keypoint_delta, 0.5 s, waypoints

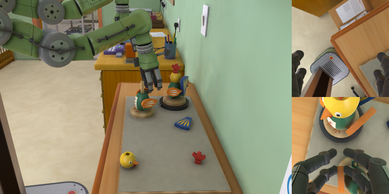R 31 396 919, 20 98 8, 31 1 -95, 10, tips 18 -13 147, 18 13 147, -18 12 147, -18 -12 147. L -100 298 1167, 0 100 0, 85 0 -53, 126, tips 18 74 147, 18 -74 147, -18 -74 147, -18 74 147. Base. Camera 492, 0 43 90, 100 -1 0

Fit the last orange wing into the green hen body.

R498507501502500495499500504t500500500i500500500m500490496r500510496 L500500500500500500500500500 B500500500
